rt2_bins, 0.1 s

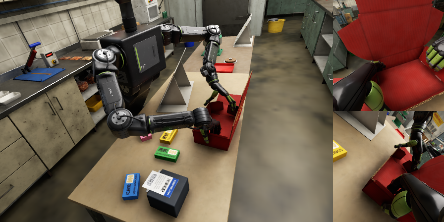R 470 -83 822, 7 2 -100, -24 97 0, 20, tips 15 26 124, 21 62 126, 4 60 125, -13 59 121, -28 58 109. L 428 123 849, 1 -50 -87, -99 -12 6, 96, tips 15 27 114, 21 -121 115, 4 -121 116, -10 -123 111, -29 -118 92. Base. Camera 782 -686 1455, -55 62 -56, 80 59 -14

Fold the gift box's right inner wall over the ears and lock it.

0 128 128 128 128 128 128 242 128 128 128 128 128 128 128 128 128 128 128 128 128 128 128 127 126 126 128 124 128 0 128 128 128 128 128 128 128 128 128 128 128 128 128 128 128 128 128 128
